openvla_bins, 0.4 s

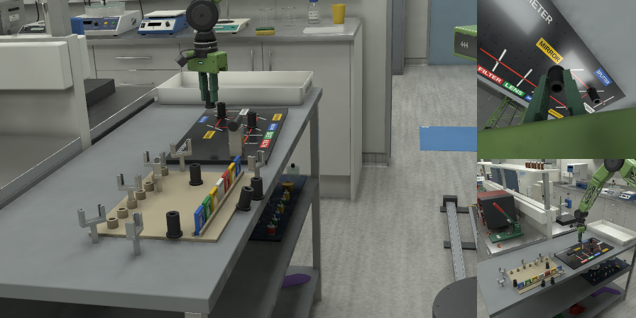R -79 -158 1875, 6 95 32, -75 -17 64, 24. Base. Camera 546, -6 -95 -32

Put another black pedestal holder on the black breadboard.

133 147 167 128 128 128 38 128 128 128
